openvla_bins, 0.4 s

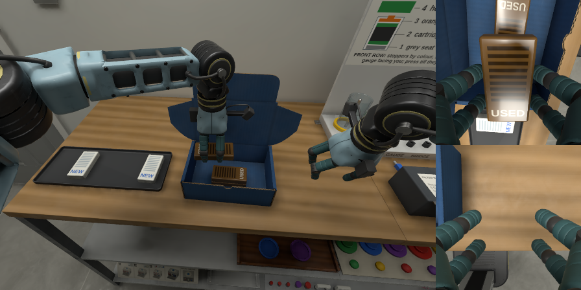R 251 52 459, 2 46 89, 100 5 -5, 53, tips 18 -35 131, 19 35 131, -19 34 131, -19 -34 131. L -13 10 529, -1 72 70, -1 70 -72, 44, tips 18 30 130, 19 -31 131, -19 -31 131, -19 30 131. Base. Camera 1350, 0 -72 -70

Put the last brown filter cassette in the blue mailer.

128 128 128 128 128 128 123 128 128 128 128 128 128 128 128 128 128 128 128 143 160 158 128 133 134 68 128 128 128 128 128 128 128 128 128 128 128 128 128 128 128
